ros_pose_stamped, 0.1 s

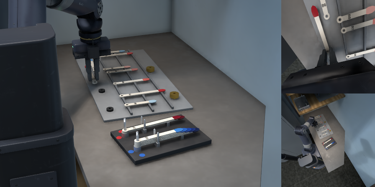R 383 -243 812, 0 -1 -100, -3 -100 1, 11. Base. Camera -954 25 1402, 86 -27 -43, -31 -95 -1
pose: {position: {x: 0.3834, y: -0.2434, z: 0.8124}, orientation: {x: 1.000, y: -0.014, z: 0.001, w: 0.003}}
gripper: {position: 0.0109}
base: {forward: 0.0000, left: 0.0000, turn_left: 0.000}

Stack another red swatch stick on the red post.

pose: {position: {x: 0.3666, y: -0.2450, z: 0.8360}, orientation: {x: 0.999, y: -0.035, z: 0.001, w: 0.003}}
gripper: {position: 0.0000}
base: {forward: 0.0001, left: 0.0000, turn_left: 0.000}
